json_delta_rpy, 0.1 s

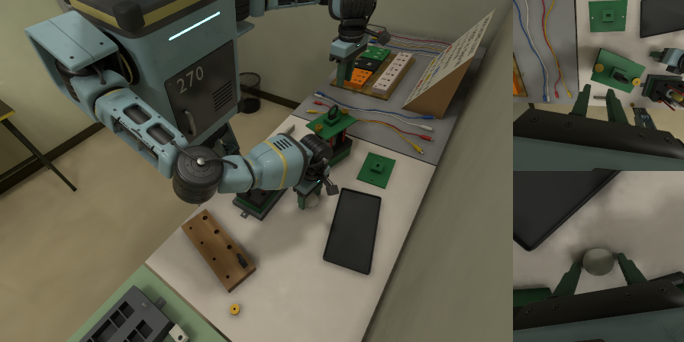R 435 4 23, 0 0 -100, -16 -99 0, 68. L 385 269 283, 1 0 -100, -17 -99 0, 29. Base. Camera 652 -450 731, -45 48 -75, 80 60 -10

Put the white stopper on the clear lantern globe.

{"right": {"position": {"x": -0.2, "y": 0.0, "z": -0.6}}}
